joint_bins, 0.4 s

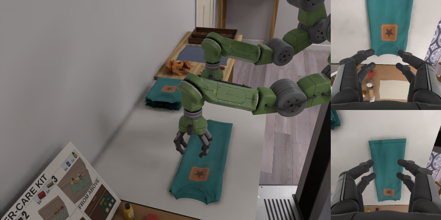R joints -17 -27 77 62 122 146 -26, 436 -86 183, -1 0 -100, -97 26 1, 52, tips 18 -34 147, 18 34 147, -18 34 147, -18 -34 147. L joints 6 -8 70 45 53 -139 32, 523 247 184, 0 0 -100, -97 26 0, 51, tips 18 34 147, 18 -33 147, -18 -34 147, -18 33 147. Torso joints 781. Base. Camera 538 1052 916, 8 -82 -57, -100 -6 -5

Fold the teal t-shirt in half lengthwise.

138 146 100 124 145 107 134 114 128 128 128 128 128 128 128 128 128 128 128 128 129 154 94 118 110 153 111 107 128 128 128 128 128 128 128 128 128 128 128 128 128 128 128 128
